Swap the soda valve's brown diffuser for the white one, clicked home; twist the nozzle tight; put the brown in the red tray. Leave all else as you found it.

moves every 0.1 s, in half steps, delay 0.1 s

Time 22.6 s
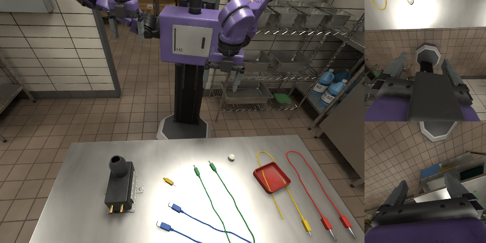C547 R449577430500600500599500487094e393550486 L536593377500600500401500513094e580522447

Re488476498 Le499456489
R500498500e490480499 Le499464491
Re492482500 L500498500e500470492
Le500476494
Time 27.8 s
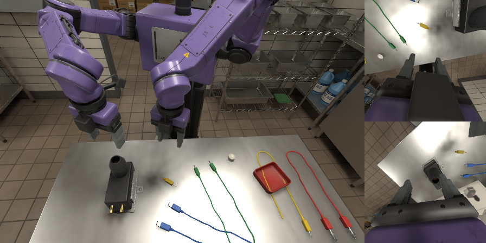C547 R454604319500600501595500468072e416550393 L495613331500600500405500532052e550513377

R518534462
R505524483
hold
hold
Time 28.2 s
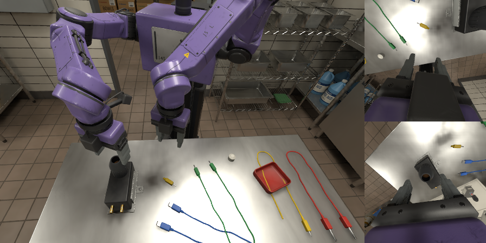C547 R456608314500600500595500468072e421554390 L495612331500600500405500532052e550513377

hold
hold
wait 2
R502510501
R504526501
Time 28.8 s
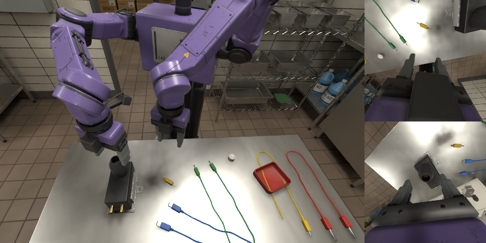C547 R456609314500600500595500468072e421554390 L495612331500600500405500532052e550513377

R506552502
R504574501e492536493
R501584503e490542493
R499580502 L500500500
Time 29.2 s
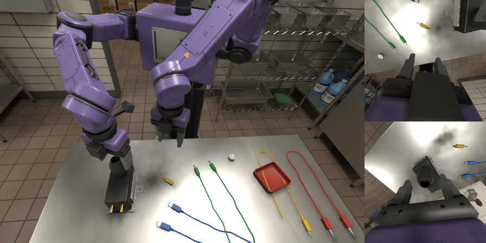C547 R457618314500600500595500468072e420558389 L495612331500600500405500532052e550513377

R499564502
R502544501
R502524501
hold
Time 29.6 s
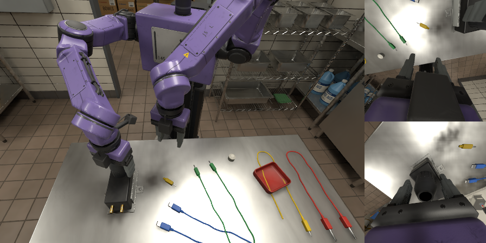C547 R457627314500600500595500468072e419562388 L495612331500600500405500532052e550513377

hold
hold
hold
R500500500500500500460
R500500500500500500460
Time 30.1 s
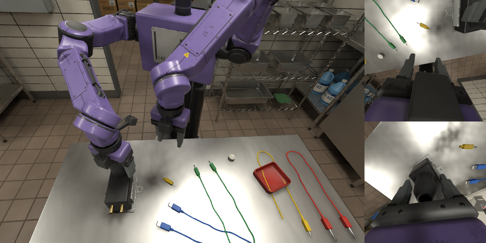C547 R457628314500600500595500468057e419562388 L495612331500600500405500532052e550513377

R500500500500500500460
R500500500500500500490
R500500500500486500490
R500498500500462500490
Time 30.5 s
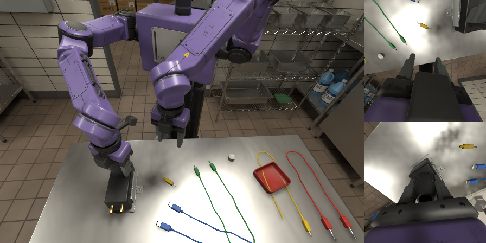C547 R457628314500600500595500469046e419562388 L495612331500600500405500532052e550513377

R500498500500428500500e494520498
R500498500500394500500
R500498500500370500500
R500496500500358500500e494530498
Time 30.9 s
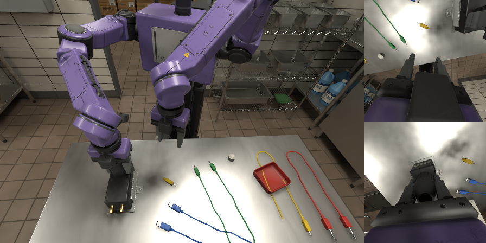C547 R457627314500600500599500517046e418565388 L495612331500600500405500532052e550513377

R500496500500354500500
R500496500500354500500
R500496500500354500500e499528497
R500496500500352500500
